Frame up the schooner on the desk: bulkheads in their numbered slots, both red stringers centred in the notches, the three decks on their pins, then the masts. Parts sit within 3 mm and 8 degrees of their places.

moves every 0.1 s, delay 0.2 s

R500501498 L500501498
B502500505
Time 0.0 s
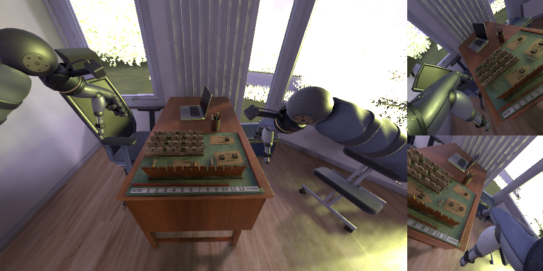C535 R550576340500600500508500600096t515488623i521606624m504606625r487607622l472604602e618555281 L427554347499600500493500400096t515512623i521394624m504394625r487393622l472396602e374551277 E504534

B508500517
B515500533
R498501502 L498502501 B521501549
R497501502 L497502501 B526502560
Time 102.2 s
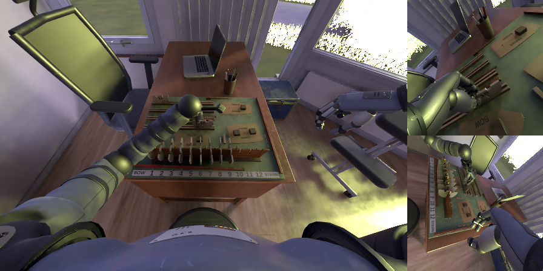C555 R592580313500600500424500565020t515529625i524564625m506564625r490540566l479539560e638546224 L494623357500600500499500400000t515460624i524445626m506445625r490460563l479461557e428606294 E500554

L501448498500501500500r500500497l500500498e502468525
L508445493500507500500e499461527
L514452488500514501500i499507497r500500497l500500498e497462523
L521472482500522500500e498478513
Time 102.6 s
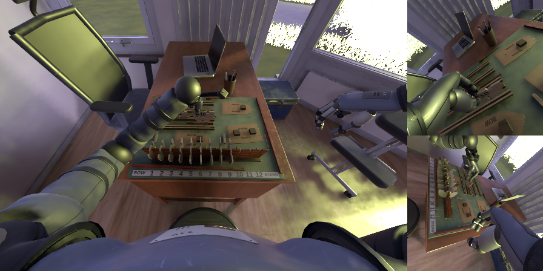C555 R592580313500600500424500565020t515529625i524564625m506564625r490540566l479539560e638546224 L495603356500600500494500400000t515460624i523446626m507445625r490460560l479461555e429595303 E500554

L525490479500526500500r500499498l500499498e500492505
L527499477499528500500
L528500477499529500500
L528501477500529500500r499499499l500499499
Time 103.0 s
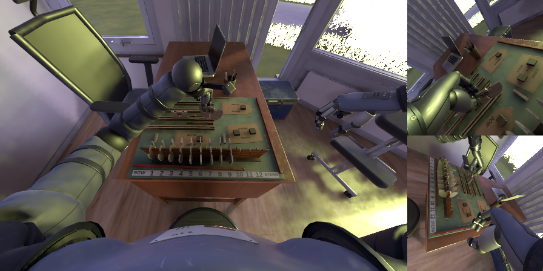C555 R592580313500600500424500565020t515529625i524564625m506564625r490540566l479539560e638546224 L507595347499600500454499411000t515460624i524446626m507445625r491459557l479460552e429589306 E500554

L528501477500528499500e500492504
L528501477500528499500e501488506
L527500478500528500500r500498499l500499499
L527500477500528500500
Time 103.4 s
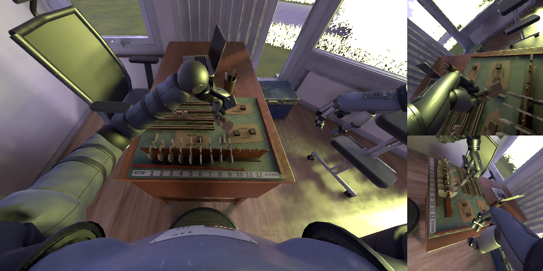C555 R592580313500600500424500565020t515529625i524564625m506564625r490540566l479539560e638546224 L517596339499600500425500434000t515460624i524446626m507445625r490459557l478459552e430587308 E500554

L527500477500528500500
L528501477500528499500
L527502477499528499500
L524506480500525500500
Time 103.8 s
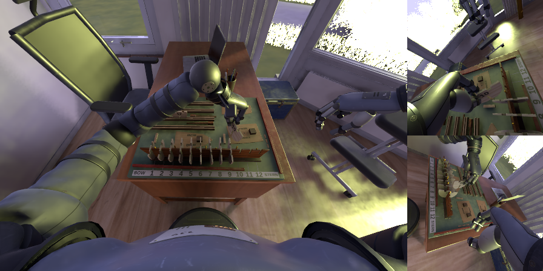C555 R592580313500600500424500565020t515529625i524564625m506564625r490540566l479539560e638546224 L529596329499600500404499471000t515460624i524446626m507445625r490457556l478458551e438585310 E500554

L519511483500520500500
L511514490500512500500
L504515496
L500512498
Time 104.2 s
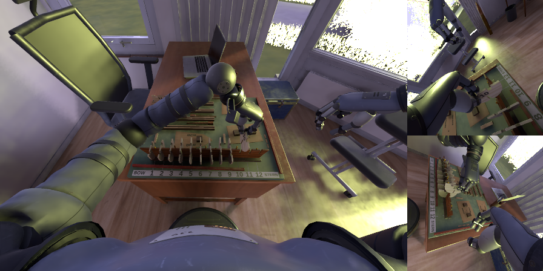C555 R592580313500600500424500565020t515529625i524564625m506564625r490540566l479539560e638546224 L537599322499600500400499501000t515460624i524446626m507445625r490457556l478458551e444586310 E500554

L499508499
L499504499
hold
hold
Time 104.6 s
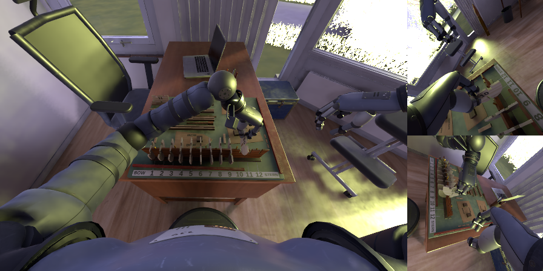C555 R592580313500600500424500565020t515529625i524564625m506564625r490540566l479539560e638546224 L538603322499600500400499501000t515460624i524446626m507445625r490457556l478458551e444588309 E500554

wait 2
L499503499499498497500
L498507499497497495500
L498512499498498496500
L499516498
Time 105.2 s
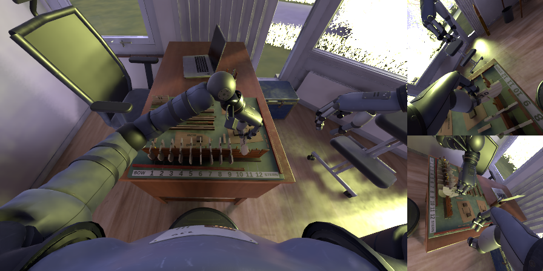C555 R592580313499600500424500565020t515529625i524564625m506564625r490540566l479539560e638546224 L537604322502600499400502499000t515460624i524446626m507445625r490457556l478458551e442591307 E500554

L500519498
L500519499
L500518499
L500517499
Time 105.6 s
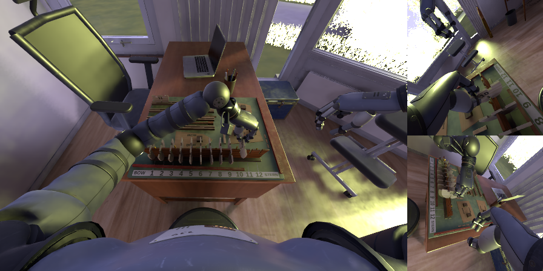C555 R592580313500600500424500565020t515529625i524564625m506564625r490540566l479539560e638546224 L537612322504600498400504498000t515460624i524446626m507445625r490457556l478458551e440595305 E500554

L500517499
L500516498
L500513498
L500509499
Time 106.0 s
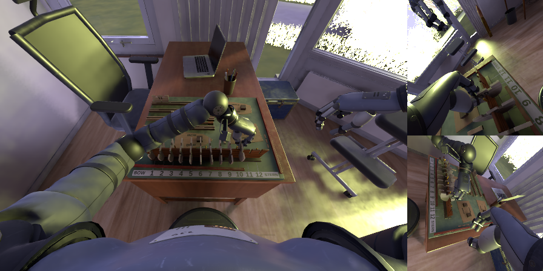C555 R592580313500600500424500565020t515529625i524564625m506564625r490540566l479539560e638546224 L537618322504600498400504498000t515460624i524446626m507445625r490457556l478458551e440598303 E500554

L500505499
hold
hold
hold
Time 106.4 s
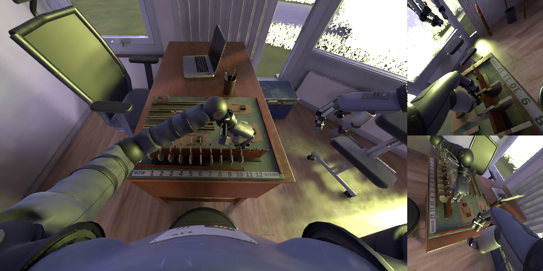C555 R592580313500600500424500565020t515529625i524564625m506564625r490540566l479539560e638546224 L537621322504600498400504498000t515460624i524446626m507445625r490457556l478458551e439599302 E500554

hold
L500501499t501493498i499504499m500503499
Lt500499500i500501500m500501500
Lt500502500i500499500m500499500
L500499499t500502500i500497500m500497500
L499491498t500503499i500496499m500496499
L499480499500499500500t500506500i500493500m500493500r500501502l500501501
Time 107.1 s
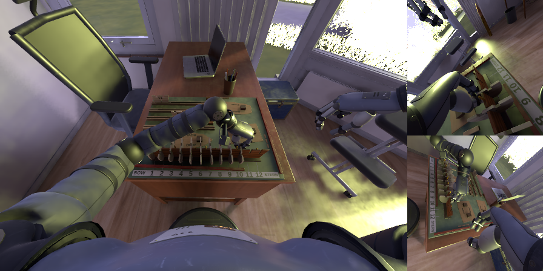C555 R592580313500600500424500565020t515529625i524564625m506564625r490540566l479539560e638546224 L537621322504600498400504498003t515463625i524444626m507444626r490457556l478458551e439599302 E500554

L494466504500497500500m500496500r500503503l501502505
L486459510500494500500i499497500r500502506l500501503
L471471521500488500500r500501504l501502505
L457489532500482501500l500501504
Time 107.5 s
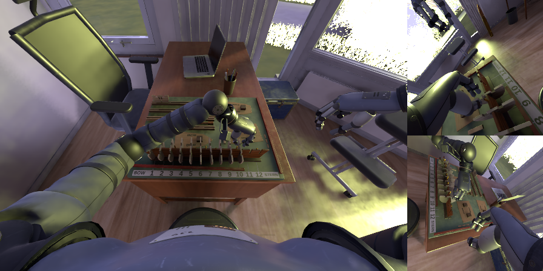C555 R592580313499600500424500565020t515529625i524564625m506564625r490540566l479539560e638546224 L535610324505600498400505495015t515468625i524438626m507438625r490459558l478460554e438594305 E500554

L450499537500479501500r500500502
L450501537500479501500r500500502l500500502
L451502537500479501500r500500502
L452501538500479501500r500500502l501500501
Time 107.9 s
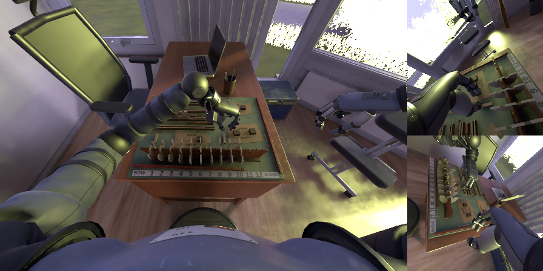C555 R592580313500600500424500565020t515529625i524564625m506564625r490540566l479539560e639546224 L517605337504600499405504469016t515469625i523438625m507438625r490460563l478461558e424592304 E500554

L451501538500479501500r500500502
L451500537501479501500r500500502
L451501537501479501500
L451501537500479501500
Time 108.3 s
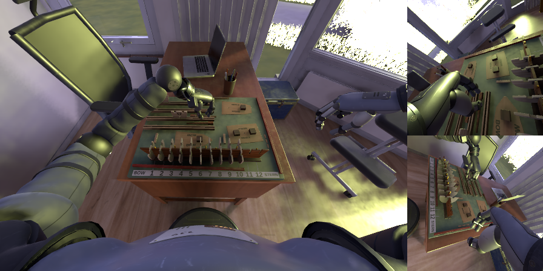C555 R592580313499600500424500565020t515529625i524564625m506564625r490540566l479539560e638546224 L496605354503600500420503441016t515469625i523438625m507438625r490460565l479461559e412590300 E500554

L451501538500479501500
L451500538500479501500
L451500537500479501500
L451500537500479501500
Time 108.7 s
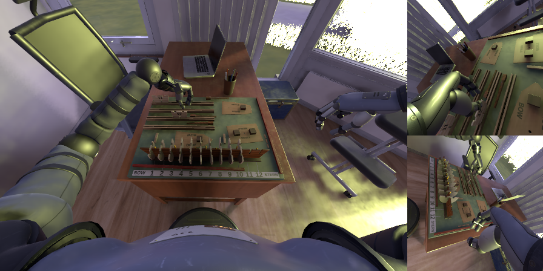C555 R592580313500600500424500565020t515529625i524564625m506564625r490540566l479539560e638546224 L474605371502600501442502418016t515469625i523438625m507438625r490460566l479461559e406588298 E500554

L451500537500479501500
L452500537500479501500
L452501537500479501500
L455504535500480501500
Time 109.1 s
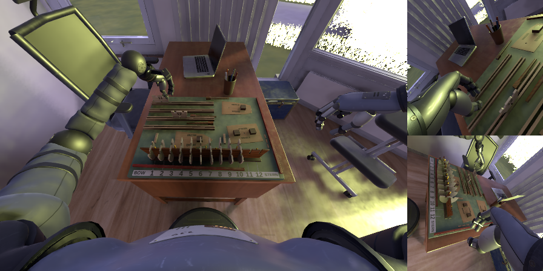C555 R592580313500600500424500565020t515529625i524564625m506564625r490540566l479539560e638546224 L453605388501600500471500404016t515469625i523438625m507438625r490460566l479461559e405583300 E500554

L466516526500485501500
L479527516501490501500
L491527507501495501500
L498519501
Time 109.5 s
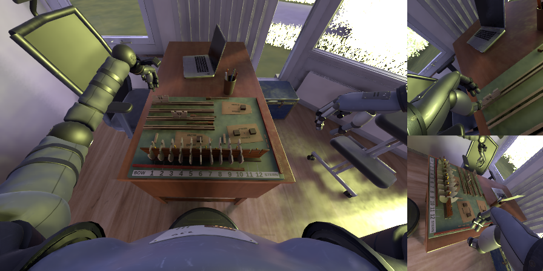C555 R592580313500600500424500565020t515529625i524564625m506564625r490540566l479539560e638546224 L435610401501600499496499400016t515469625i523438625m507438625r490460566l479461559e408581303 E500554

L500509499e504499502
L501504498
hold
hold
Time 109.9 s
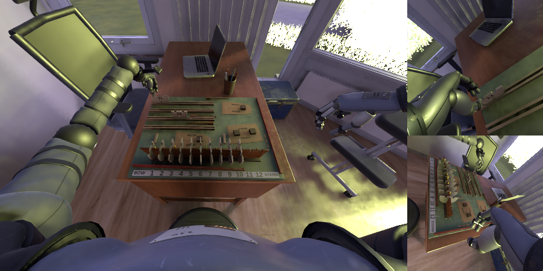C555 R592580313500600500424500565020t515529625i524564625m506564625r490540566l479539560e638546224 L434617403500600500499500400016t515469625i523438625m507438625r490460566l479461559e408583302 E500554

hold
L501505499
L502511499
L501516498
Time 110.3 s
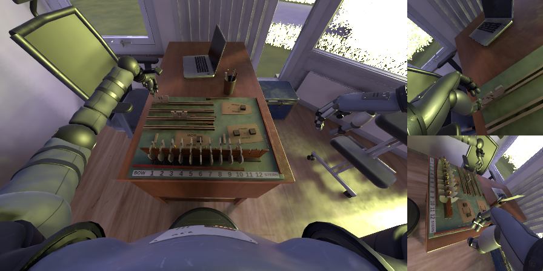C555 R592580313500600500424500565020t515529625i524564625m506564625r490540566l479539560e638546224 L434618403500600500499500400016t515469625i523438625m507438625r490460566l479461559e408583302 E500554

L500517498t500495500i500504500m499504500
L500513498t500494500i500505500m499505500
L501508498t500494500i500505500m500505500
L501504498t500494500i500506500m500505500
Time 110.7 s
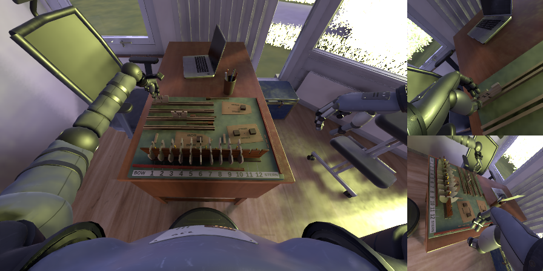C555 R592580313500600500424500565020t515529625i524564625m506564625r490540566l479539560e638546224 L434624403500600500499500400009t515465625i524441626m506441625r490460566l479461559e409585301 E500554

Lt500494500i500506500m500505500
L500500499t500498500i500506500m500505500
Lt501494498i500502499m500502499
Lt501488495i499504497m500503497r500500498l500500498
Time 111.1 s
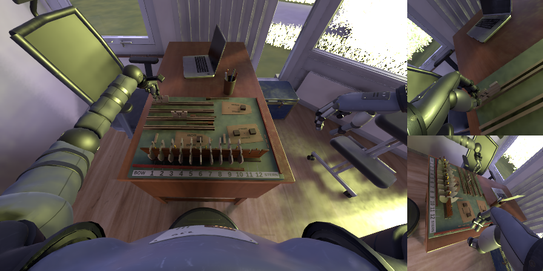C555 R592580313500600500424500565020t515529625i524564625m506564625r490540566l479539560e638546224 L434625403500600500499500400002t515463626i524446627m506446626r490460566l479461559e409586301 E500554

L500499498t502482494i498505497m499504497r500500497
L500491498t502485494m499506497l501500497
L500479498t502486495i498507497r500500497
L501462498r500500497l501499498
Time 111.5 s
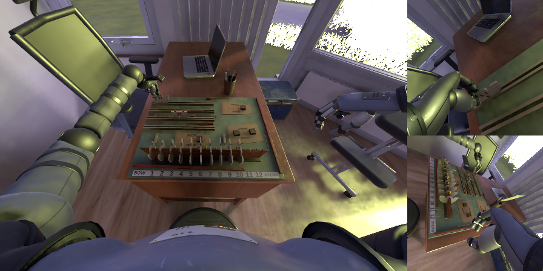C555 R592580313500600500424500565020t515529625i524564625m506564625r490540566l479539560e638546224 L434624403500600500499500400000t515460624i524444626m506444625r490460563l479461557e409585301 E500554

L503449497500501500500r500500497l500500498
L514450489500506500500
L528461479500511500500r500500497l500500498
L540478470500515500500
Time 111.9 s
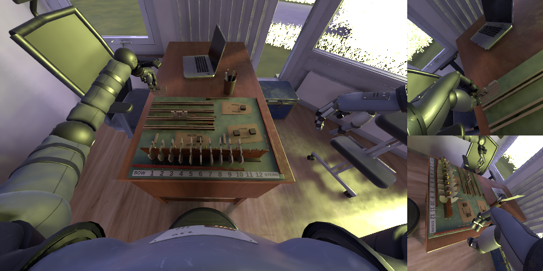C555 R592580313500600500424500565020t515529625i524564625m506564625r490540566l479539560e638546224 L437605401500600500495500400000t515460624i524445625m506444625r490460560l479460555e407579303 E500554

L547493465499519500500r500499497l500499498e500505498
L550501463499520500500
L550501463500520500500
L551501463499520500500t501487496r499499499l500499499
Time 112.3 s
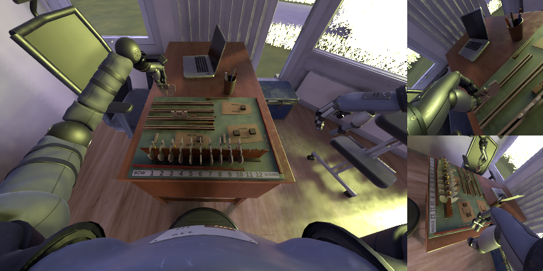C555 R592580313500600500424500565020t515529625i524564625m506564625r490540566l479539560e638546224 L458599386500600500466500406000t515460624i524445625m506444625r491459557l479459552e406581302 E500554

L550500463499520500500
L551500464500520499500
L550501463500520499500r500498499
L550501463499520500500
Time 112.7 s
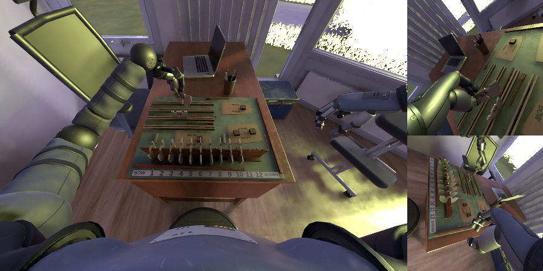C555 R592580313500600500424500565020t515529625i524564625m506564625r490540566l479539560e638546224 L477599372500600500443500418000t515460625i524445625m506444625r490458556l478459551e410584302 E500554

L550500464499520500500
L550500464500520500500
L550500463500520500500
L549501463499520500500
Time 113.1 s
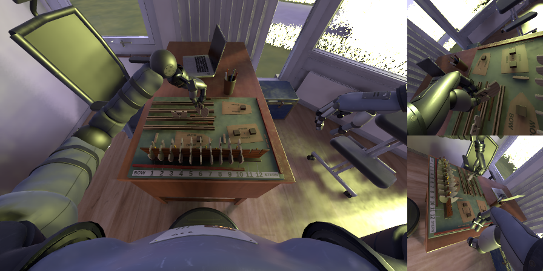C555 R592580313500600500424500565020t515529625i524564625m506564625r490540566l479539560e638546224 L499599357499600500421499439000t515460625i524445625m506444625r490457556l478459551e419587305 E500554

L549500464500519499500
L550500464500519499500
L550500463500520500500
L550501463500520500500
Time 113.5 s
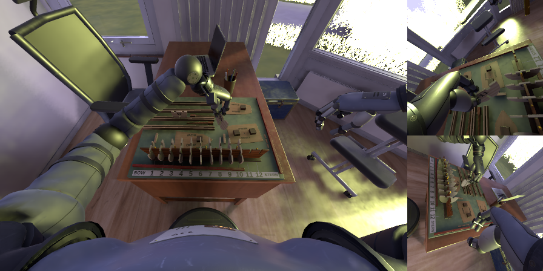C555 R592580313500600500424500565020t515529625i524564625m506564625r490540566l479539560e638546224 L524599340499600500405499468000t515460625i524445625m506444625r490457556l478459551e433587308 E500554

L549501464500519500500
L544500468500517499500e534492503
L536501473500515499500e524485505
L522506482500509500500e511487505
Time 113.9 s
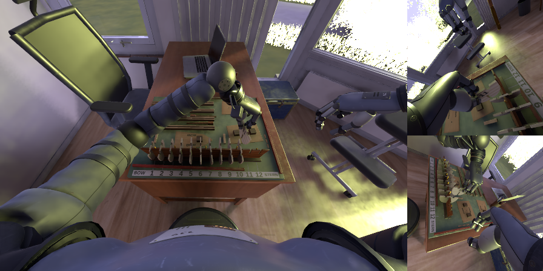C555 R592580313500600500424500565020t515529625i524564625m506564625r490540566l479539560e638546224 L542599327499600500400499492000t515460625i524445625m506444625r490457556l478459551e449585310 E500554

L509511492500504500500e501493503
L502511497e496498501
L499508499e495498501
hold
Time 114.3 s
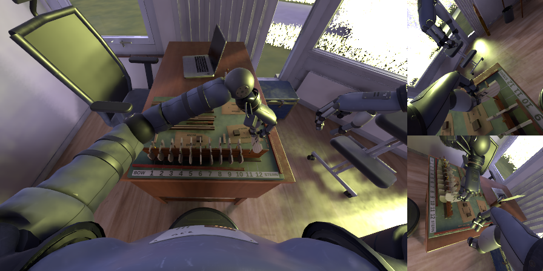C555 R592580313500600500424500565020t515529625i524564625m506564625r490540566l479539560e638546224 L548602322499600500400499501000t515460625i524445625m506444625r490457556l478459551e451581311 E500554

hold
hold
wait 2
L498503498500500497500
L497506498501500495500
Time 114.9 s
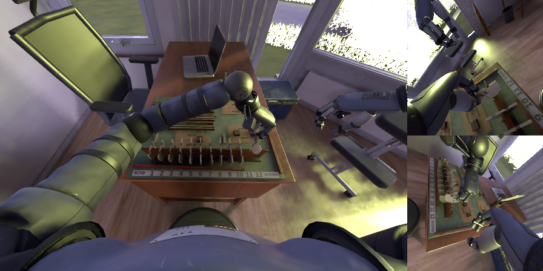C555 R592580313500600500424500565020t515529625i524564625m506564625r490540566l479539560e638546224 L548603322499600500400499501000t515460625i524445625m506444625r490457556l478459551e450581312 E500554

L497512498
L499516498
L500519498
L500519499
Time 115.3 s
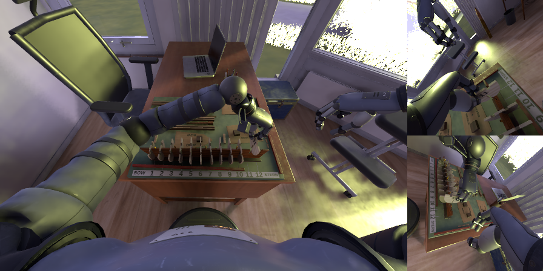C555 R592580313500600500424500565020t515529625i524564625m506564625r490540566l479539560e639546224 L547607322504600501400504501000t515460625i524445625m506444625r490457556l478459551e447585310 E500554

L500518499
L499517499
L500516499
L500517498
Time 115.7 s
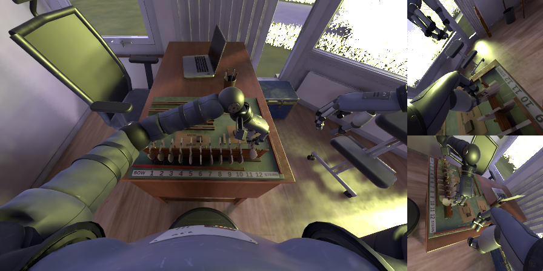C555 R592580313500600500424500565020t515529625i524564625m506564625r490540566l479539560e638546224 L547614322504600501400504501000t515460625i524445625m506444625r490457556l478459551e446589308 E500554

L500514498
L500509499
L500504499
hold
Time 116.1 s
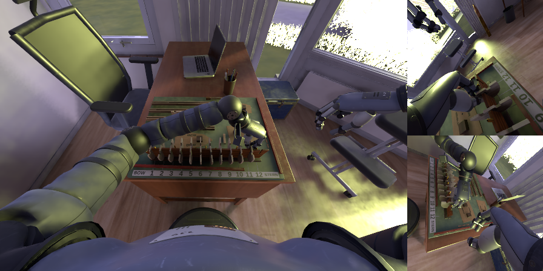C555 R592580313500600500424500565020t515529625i524564625m506564625r490540566l479539560e638546224 L547621322504600501400504501000t515460625i524445625m506444625r490457556l478459551e446592307 E500554

Lt501487495m500507496
hold
hold
L500501499t501493498i499504499m500504499
